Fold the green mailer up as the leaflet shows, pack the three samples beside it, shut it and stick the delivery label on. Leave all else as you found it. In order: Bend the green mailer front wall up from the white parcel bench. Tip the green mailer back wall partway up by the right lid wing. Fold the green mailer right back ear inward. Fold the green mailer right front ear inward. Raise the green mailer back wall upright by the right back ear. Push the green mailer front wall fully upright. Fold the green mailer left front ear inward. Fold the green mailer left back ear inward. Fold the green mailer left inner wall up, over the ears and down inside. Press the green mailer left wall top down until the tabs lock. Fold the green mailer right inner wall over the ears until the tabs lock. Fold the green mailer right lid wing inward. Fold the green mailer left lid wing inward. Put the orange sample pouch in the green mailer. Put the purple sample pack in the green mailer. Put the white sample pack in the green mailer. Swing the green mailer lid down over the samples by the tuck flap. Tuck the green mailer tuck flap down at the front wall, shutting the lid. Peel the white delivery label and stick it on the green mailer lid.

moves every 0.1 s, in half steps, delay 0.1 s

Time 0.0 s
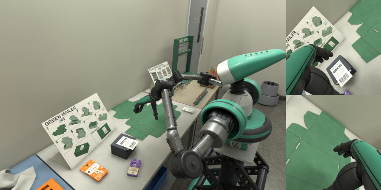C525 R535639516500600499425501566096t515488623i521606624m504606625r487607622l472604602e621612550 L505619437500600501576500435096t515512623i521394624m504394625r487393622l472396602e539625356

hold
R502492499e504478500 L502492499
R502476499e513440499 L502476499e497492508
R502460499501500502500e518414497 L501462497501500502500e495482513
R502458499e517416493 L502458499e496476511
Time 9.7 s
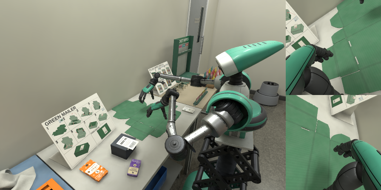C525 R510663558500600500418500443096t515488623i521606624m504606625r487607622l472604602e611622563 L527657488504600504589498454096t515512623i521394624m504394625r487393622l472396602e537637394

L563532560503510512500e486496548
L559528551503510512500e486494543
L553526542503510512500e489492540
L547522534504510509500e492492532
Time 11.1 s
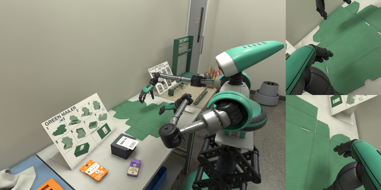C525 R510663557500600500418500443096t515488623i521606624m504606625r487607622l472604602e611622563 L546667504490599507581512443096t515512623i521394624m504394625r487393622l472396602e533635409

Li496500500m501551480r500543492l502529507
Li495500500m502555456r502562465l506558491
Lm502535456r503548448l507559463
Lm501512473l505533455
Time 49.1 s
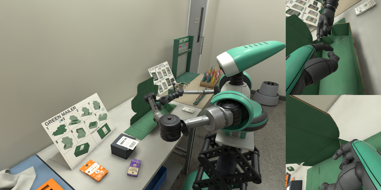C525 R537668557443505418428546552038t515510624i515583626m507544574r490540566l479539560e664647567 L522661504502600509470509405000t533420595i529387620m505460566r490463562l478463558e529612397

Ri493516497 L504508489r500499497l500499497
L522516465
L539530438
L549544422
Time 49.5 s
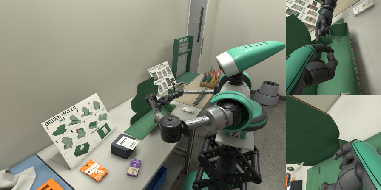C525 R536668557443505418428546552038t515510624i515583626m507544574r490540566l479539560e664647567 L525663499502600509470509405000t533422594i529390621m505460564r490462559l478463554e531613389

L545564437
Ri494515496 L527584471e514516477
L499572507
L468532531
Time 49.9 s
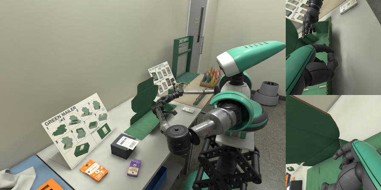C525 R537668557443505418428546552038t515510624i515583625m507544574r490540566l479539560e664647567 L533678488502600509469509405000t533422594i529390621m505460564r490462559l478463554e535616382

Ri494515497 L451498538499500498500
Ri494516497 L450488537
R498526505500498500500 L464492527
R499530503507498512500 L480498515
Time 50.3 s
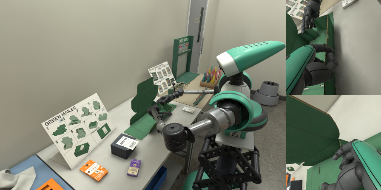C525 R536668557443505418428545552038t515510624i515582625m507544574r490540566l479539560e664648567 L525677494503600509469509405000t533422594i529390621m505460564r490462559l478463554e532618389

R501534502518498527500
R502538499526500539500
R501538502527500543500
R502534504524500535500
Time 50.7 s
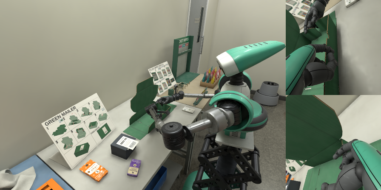C525 R537671556443506418420517557040t515510624i515588625m507544574r490540566l479539560e664660555 L524676495502600509470509405000t533422594i529391622m505460564r490462559l478463554e532618389

R500528504514500522500t499503500i498503499
R499526503504500509500t496512499i502485501m500500498r500500498l500500498
Rt495520497i503472499m500500497r500500497l500500497
Rt494519496i502471497m500500497l501500497
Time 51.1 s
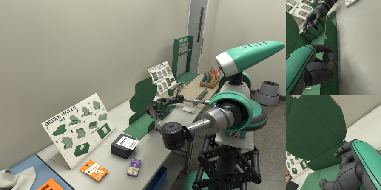C525 R537673557442505419419499558027t523521624i516583625m507544573r490540565l479539559e661665550 L523677495502600509470509405000t533422594i529390621m505460564r490462559l478463554e532618389

Rt493505499i500486498m500500497r500500497l501501497
Rt492495501i499501500m500500497r500500497
Rt493489502i499509502m500500497l500500498
R498514501500500500500t493489502i499510502m500500497r500501497l500500498 L500500500
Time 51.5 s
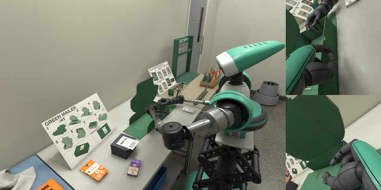C525 R537674557442505419419500558014t522527623i517567624m507544569r490540561l479540555e662665550 L524676495502600509470509405000t533422594i529390621m505460564r490462559l478463554e532618389

R500514500t493490501i499510501m500500497 L502500499
Rt493490501i498509501l500501499
Ri498508500m499500500r500501500l500501500
Rt493491500i498507500m500500502r500501502l500500502
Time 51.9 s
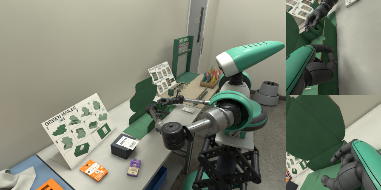C525 R537673557442505419419500558023t522521624i517574626m506544566r490541559l478540553e662665550 L524676495502600509470509405000t533422594i529390621m505460564r490462559l478463554e532617389

Rm500500503
R500516500i498506500m500500503r500500503l501499503 L498500501
Rt493493500m500500503 L498502494
R500520500m500500503r500499502 L497508467
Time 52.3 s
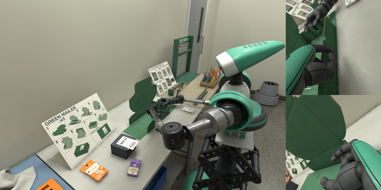C525 R537673557442505419419499558026t522519624i517577626m506544569r490541562l479540556e662665550 L524676495502600509470509405000t533422594i529390621m505460564r490462559l478463554e532617388

R500524500l500500501 L491514434
Rm500500502r500500501l500500501 L466512410
Rt493494500i498505500r500500501 L437508403e528486442
L419506413499502498500
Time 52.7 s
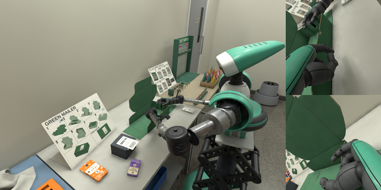C525 R537673557442505419419499558027t523518624i517577626m506543572r490541563l478539557e661665549 L520678480502600509470509405000t533422594i529390621m505460564r490462559l478463554e538616376

L417506438499506498500
Rr500500501 L421506488499510498500
Rm500500501l500500501 L427504538498512501500
L442502573498512501500
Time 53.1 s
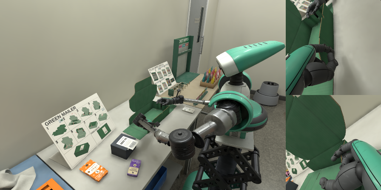C525 R537674557442506419419499558028t523518624i517578626m506543572r490541565l478539558e661665550 L501679472503600509464509407000t533422594i529390621m505460564r490462559l478463554e535618381

L461502586498514501500
L487500592500518500500e472506597
L511498591501520502500
L539498581499522503500i500497499
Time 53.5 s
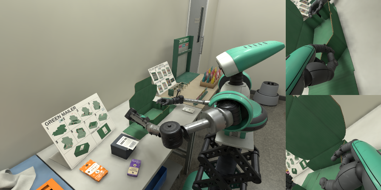C525 R537674557442506419419499558028t523517624i518578626m506543573r490541565l478539559e661665549 L497679487505600508454510411000t533422594i529393622m505460564r490462559l478463554e530620400

L559500566499524503500i500496498
L569502540500522500500i500495498
L564504518500516500500
L539502505500508500500i501497499
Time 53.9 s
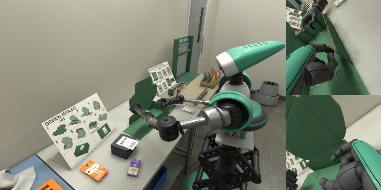C525 R537674557442505419419499558029t523517624i518578626m506543573r490541565l478539559e661665549 L511679499505600507440509420000t533422594i528389621m505460564r490462559l478463554e529621406

L512494502500500500500
L490472498499490498500i502498499e498480486
L475446493499478498500i503499500e497468473
L457428481502464499500i502500500e500464454
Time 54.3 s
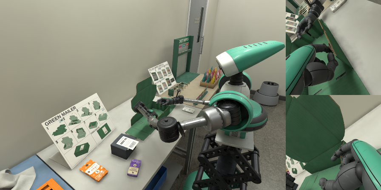C525 R537674557442505419419499558029t523517624i518578626m506543572r490541565l478539559e661665549 L512675498505600507443509418000t533422594i528388620m505460564r490462559l478463554e529618402

L437430470506456498500e507472445
L408452463509454496500i500502501e509486455
L385482466511458495500i499502501e505498481
L373512483513466494500e498512516
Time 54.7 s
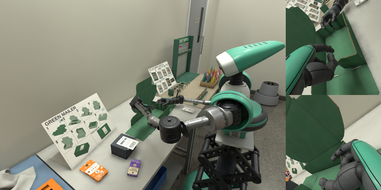C525 R537674557442505419419499558029t523517624i518578626m506543572r490541565l478539559e661665549 L493663491503599515475515404000t533422594i530389621m505460564r490462559l478463554e530614394

L375528504514474496500
L390548517511482500500
L405556521509488501500
L442542516
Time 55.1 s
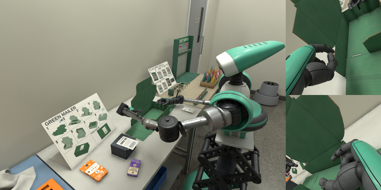C525 R537674557442505419419499558029t523517624i518578626m506543572r490541565l478539559e661665549 L470671492503597523489524403000t533422594i529390622m505460564r490462559l478463554e529620409

L478520509
L495506504499498503500
hold
L499502503500500500500
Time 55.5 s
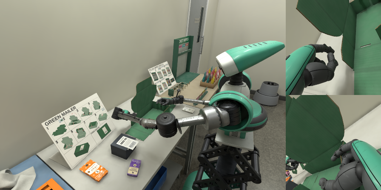C525 R537674557442505419419499558029t523517624i518578626m506543572r490541565l478539559e661665549 L468673493502597524491524403000t533422594i529390622m505460564r490462559l478463554e529621413

hold
hold
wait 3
L498502505
hold
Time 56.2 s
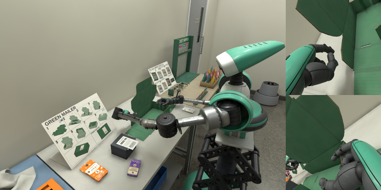C525 R537674557442505419419499558029t523516624i518578626m506543572r490541565l478539559e661665549 L468673493502597524490524403000t533422594i529390622m505460564r490462559l478463554e529621413

hold
hold
L514534496
L530562489
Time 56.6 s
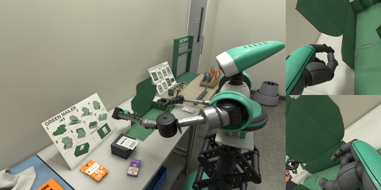C525 R537674557442505419419499558029t523516624i518578626m506543572r490541565l478539559e661665549 L468673494502597524490524404000t533422594i529390622m505460564r490462559l478463554e529622412

L556550484496496500500e508512427
L576514489489490500500
L591496498485480500500
L592494513485472500500
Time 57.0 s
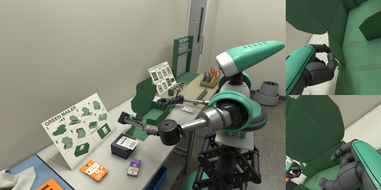C525 R537674557442506419419499558029t523516624i518578626m506543572r490541565l478539559e661665549 L480681490500598519495519402000t533422594i528390622m505460564r490462559l478463554e531621396

L585496526491466499500
L574500536497464499500
L562504543504462498500i502500499
L551504552506460499500e497504512
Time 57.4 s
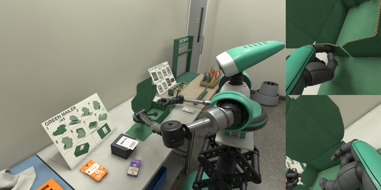C525 R537674557442505419419499558029t523516624i518578626m506543572r490541565l478539559e661665549 L498680496495599515523515404000t533422594i528391622m505460564r490462559l478463554e531614390

L540504563507460501500e497528528
L522504576509458505500
L506504580511458504500i501498499
L495504563509470505500
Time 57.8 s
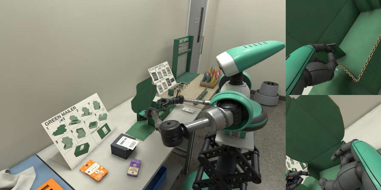C525 R537674557442505419419499558029t523516624i518578626m506543572r490541565l478539559e661665549 L504681511489598519549522415000t533422594i529392621m505460564r490462559l478463554e530622399

L491502534505484502500i500497500
L496496506500496500500
L505486482495504498500
L518462455489514496500
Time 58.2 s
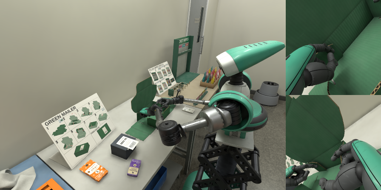C525 R537674557442505419419499558029t523516624i518578626m506543572r490541565l478539559e661665549 L504680514487597519553523419000t533422594i530390621m505460564r490462559l478463554e530623401

L525442432487524495500
L514432420489538494500i499499499
L495436422491548493500i499500500
L475456441494556496500i500501500
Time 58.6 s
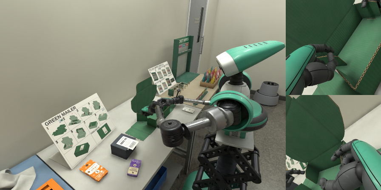C525 R537674557442505419419499558029t523516624i518578626m506543573r490541565l478539559e661665549 L507667498494599513532515406000t533422594i529389621m505460564r490462559l478463554e532612386

L463480464497560497500
L457492475499560498500i500501500
L449492472501570497500
L439492465501582497500
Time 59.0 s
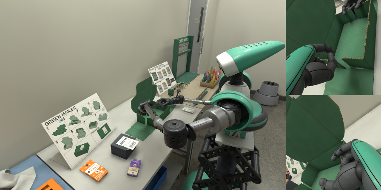C525 R537674557442505419419499558029t523516624i518578626m506543573r490541565l478539559e661665549 L500664490501599513489513401000t533422594i529390621m505460564r490462559l478463554e532613387

L442492466502582499500
L451494473502570499500
L469496483500546500500
L484498494497522499500
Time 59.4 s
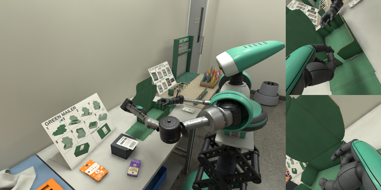C525 R537674557442505419419499558029t523516624i518578626m506543573r490541565l478539559e661665549 L491662484507599513444515418000t533422594i529390621m505460564r490462559l478463554e529616402

hold
hold
hold
Lt500503503i499500500
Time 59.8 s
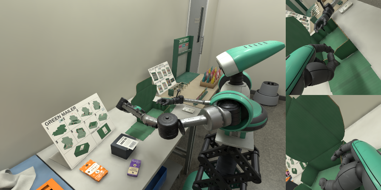C525 R537674557442505419419499558029t523516624i518578626m506543573r490541565l478539559e661665549 L490662483508599511442514420000t533422595i528390621m505460564r490462559l478463554e528615403

Lt499518517i496501501m500499502r500500501
Lt493545530i491502502m501499505r500500502l501500501
Lt489570528i491504503m501497508r500499505l501500502
Lt486569514i492504502m501498507l501499504
Lt488549500i495503501m500498505
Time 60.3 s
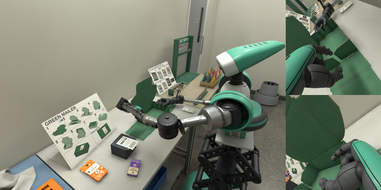C525 R537674557442505419419499558029t523516624i518578626m506543573r490541565l478539559e661665549 L490662483508599511442514420035t525475627i519392623m506458570r490462562l479463556e528615404

Lt492525495m500499503
Lt496511497r500499501
Lt498500500r500499503l500499501
R501522502 L496506500t499492501i499506502
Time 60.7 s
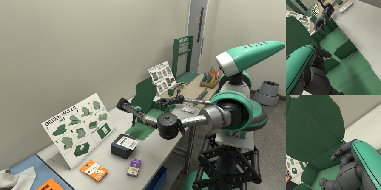C525 R537674557442505419419499558029t523516624i518578626m506543573r490541565l478539559e661665549 L490662483508599511442514420071t515511623i516394624m506457574r490461564l479462558e528615404

R501526502 L493514494500498500500t500488501i499511502
R501528502 L492522491t501488500i500512501
L489530485500498500500t501491496i500511498
L486538482498496501500t500490490i500509492
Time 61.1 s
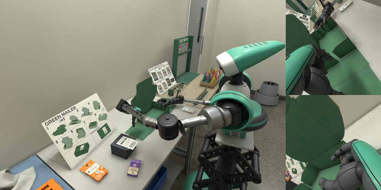C525 R537674557442505419419499558029t525517624i518578626m506543573r490541565l478539559e661665549 L489666481507599512443514419049t515496624i515409625m506457574r490460566l479461559e529617402

R498526501 L485542480t500488483i500512484
L485544480498496501500t501491488i501509488
L487542484t500493500i501509497m500500499r500499498l500500499
L488540488t500499497i500500497m499500500r500499500l501500500
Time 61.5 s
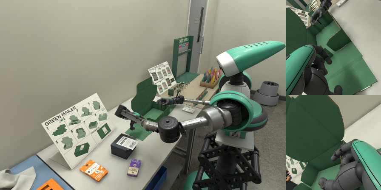C525 R537674557442506419419499558029t525517624i518578626m506543573r490541565l478539559e661665549 L487675476507599511445513417030t516484611i516422612m506457574r490460566l478461559e529620401

L491538493500498500500t500497498i500504498m500500499r500500499
L495536498t501487494i502512494m500500497r500500498l500500498
L496532502t500502498i500499498m500500501r499500500l500500501
L497532503t500497497i501503496m500500501l499500500
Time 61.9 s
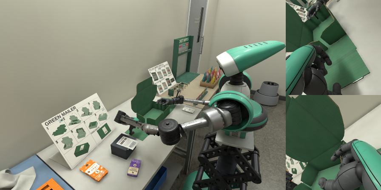C525 R537674557442506419419499558029t525517624i518578626m506543573r490541565l478539559e661665549 L486681475507599511446513417019t516477608i517430608m506456572r490460564l479461558e530623402

L497530503t500508499i499492499m500500502r500500502l500500502
L496528502
L497526503i499495501
L497524503
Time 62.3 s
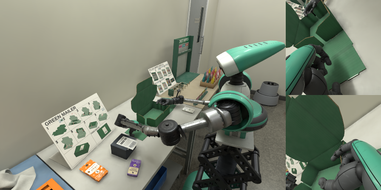C525 R537674557442506419419499558029t525517624i518578626m506543573r490541565l478539559e661665549 L486687475506599511446513417029t517483607i516423607m506457574r490460566l478461560e531625404

L497522503
L497520503
L499520503
L499516503
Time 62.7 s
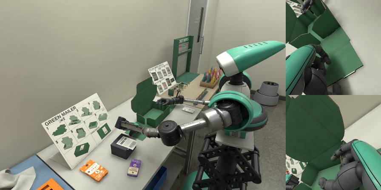C525 R537674557442506419419499558029t525517624i518578626m506543573r490541565l478539559e661665549 L485691475506599511446512417029t516484607i516422607m506457574r490460566l478461560e531627405

hold
hold
L502506510t499501500
L506502519499502498500e496494506
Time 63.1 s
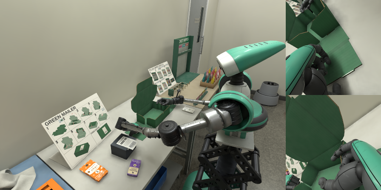C525 R537674557442506419419499558029t525517624i518578626m506543573r490541565l478539559e661665549 L486691475506599510446512417029t516484607i516422607m506457574r490460566l478461560e531627405

L508502525
L509502522
L506502515
Lt500499500
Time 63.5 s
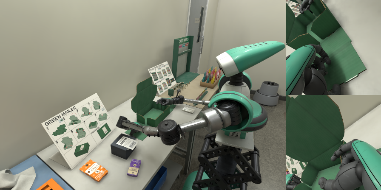C525 R537674557442506419419499558029t525517624i518578626m506543573r490541565l478539559e661665549 L487691478506599510445512417031t515486607i516422607m506457574r490460566l478461560e530626406

hold
hold
Lt500498499
Lt500497499
L501502508
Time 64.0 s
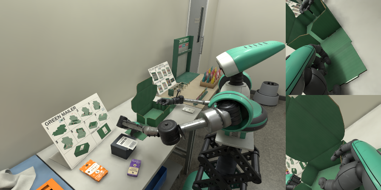C525 R537674557442506419419499558029t525517624i518578626m506543573r490541565l478539559e661665549 L487691478506599510445512417031t516485607i516422607m506457574r490460566l478461560e530626406

L501500508t500497499
L501498508
R500526500 L501494508t500497499
L501490508
L501486508502500499500
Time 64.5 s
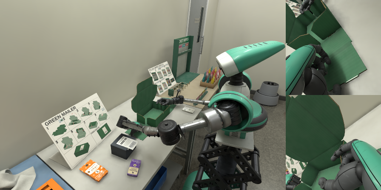C525 R537674557442506419419499558029t525517624i518578626m506543573r490541565l478539559e661665549 L487690478506599510445512417031t516485608i516422607m506457574r490460566l478461560e530626406

L501484508504500498500t500496498
L501480506505500496500t499496498
L501476508507502495500
L505472511510502493500
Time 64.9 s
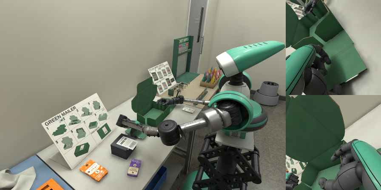C525 R537674557442506419419499558029t525517624i518578626m506543573r490541565l478539559e661665549 L487686478508599513446516417029t516484607i516422607m506457574r490460566l478461560e530625404

L506468515515500489500
L507466517518500486500
L509466522520502485500
L514468527520502485500t499498499
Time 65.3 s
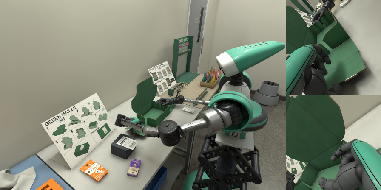C525 R537674557442506419419499558029t525517624i518578626m506543573r490541565l478539559e661665549 L488680480515596523447527419029t516483607i516422607m506457574r490460566l478461560e530626404

L515472530519500488500
L514480527513500490500t499499499
L500506504503502497500t499500499
L484532483494498502500t500501500
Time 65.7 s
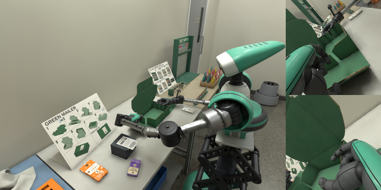C525 R537674557442506419419499558029t525517624i518578626m506543573r490541565l478539559e661665549 L491674484521592533450540423027t516482606i516422607m506457574r490460566l478461560e531627404

L470548471491476504500e507502466
L466554471489454505500
L472556480487450506500t500501500
L483554492489460505500
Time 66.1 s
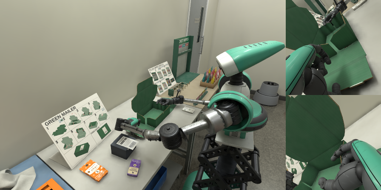C525 R537674557442506419419499558029t525517624i518578626m506543573r490541565l478539559e661665549 L485683478511595530465532412028t516482606i516422607m506457574r490460566l478461560e533628395

L492536501493478503500
Lt500501500
L496502502500498500500
hold
